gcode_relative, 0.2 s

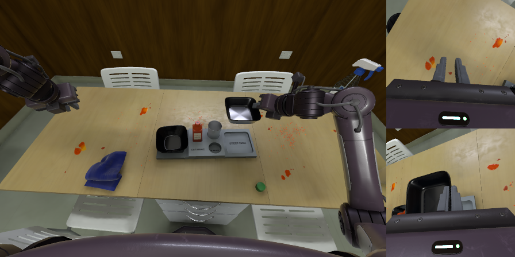R 586 -223 179, 66 31 -69, 4 -93 -37, 3. L 511 443 221, 45 22 -86, 42 -91 -1, 17. Base. Camera 130 4 611, 61 3 -79, 4 -100 0

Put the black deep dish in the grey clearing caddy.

T1 G91 G1 X-24.3 Y-11.8 Z-33.6 A0.1 B0.3 C0.5 S0.3
